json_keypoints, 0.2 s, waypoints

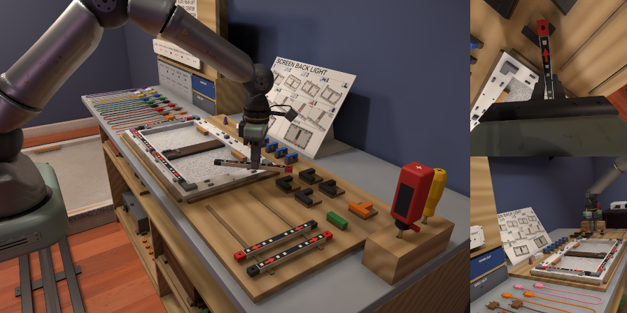R 605 -183 91, 0 0 -100, -70 -71 0, 15. Camera 133 -839 502, 47 76 -44, 85 -53 0
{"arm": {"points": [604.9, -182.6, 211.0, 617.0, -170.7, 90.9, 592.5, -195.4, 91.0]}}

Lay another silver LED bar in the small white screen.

{"arm": {"points": [633.6, -124.0, 210.5, 642.4, -119.0, 90.5, 625.1, -128.9, 90.5]}}
